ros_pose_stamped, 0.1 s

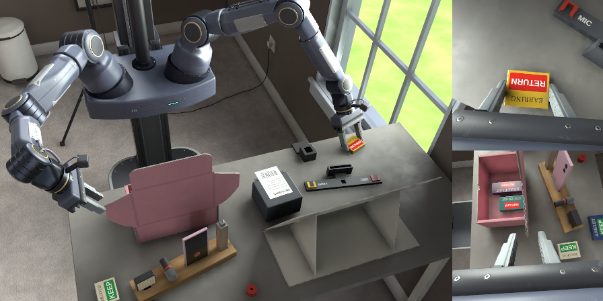R 641 -236 226, 0 53 -85, 100 1 0, 34. L 467 634 16, 47 17 -86, 35 -94 1, 65. Base. Camera 1434 -157 1179, -66 22 -72, 31 95 1
right_pose: {position: {x: 0.6407, y: -0.2363, z: 0.2259}, orientation: {x: -0.677, y: -0.682, z: -0.196, w: 0.195}}
right_gripper: {position: 0.0335}
left_pose: {position: {x: 0.4667, y: 0.6341, z: 0.0156}, orientation: {x: -0.950, y: -0.171, z: -0.258, w: 0.043}}
left_gripper: {position: 0.0652}
base: {forward: 0.0000, left: 0.0000, turn_left: 0.000}

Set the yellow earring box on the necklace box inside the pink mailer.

right_pose: {position: {x: 0.6408, y: -0.2362, z: 0.2259}, orientation: {x: -0.677, y: -0.682, z: -0.196, w: 0.195}}
left_pose: {position: {x: 0.4667, y: 0.6339, z: 0.0166}, orientation: {x: -0.950, y: -0.170, z: -0.258, w: 0.043}}
left_gripper: {position: 0.0590}
